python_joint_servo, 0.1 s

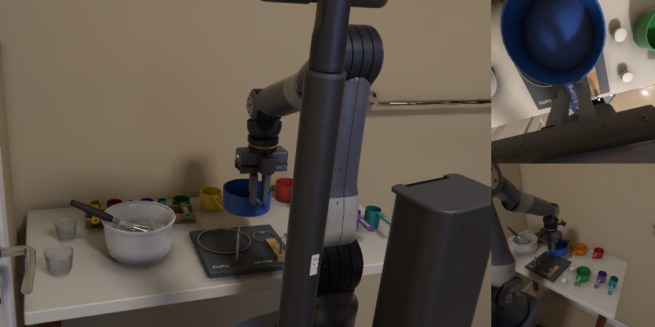R joints 10 8 105 0 67 2, 372 -58 983, 0 0 -100, -22 -98 1, 15. Torso joints 445. Base. Camera -577 593 1491, 79 -51 -35, -52 -85 7
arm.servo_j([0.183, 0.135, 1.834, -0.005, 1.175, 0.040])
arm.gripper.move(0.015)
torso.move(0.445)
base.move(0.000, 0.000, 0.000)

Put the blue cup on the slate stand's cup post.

arm.servo_j([0.024, 0.079, 1.892, -0.005, 1.173, 0.206])
arm.gripper.move(0.008)
